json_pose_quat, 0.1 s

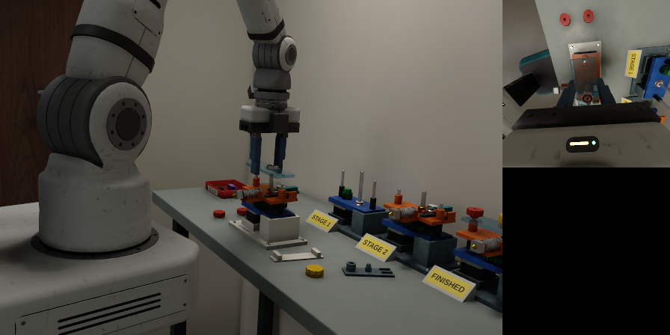R 473 124 136, -1 1 -100, 98 -21 -1, 41. Base. Camera -233 -660 349, 63 75 -20, 77 -64 5
{"arm": {"position": [0.473, 0.124, 0.136], "rotation": [0.005, -0.779, -0.628, 0.000], "gripper": 0.041}, "base": [0.000, 0.000, 0.000]}

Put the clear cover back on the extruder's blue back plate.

{"arm": {"position": [0.473, 0.124, 0.132], "gripper": 0.031}}
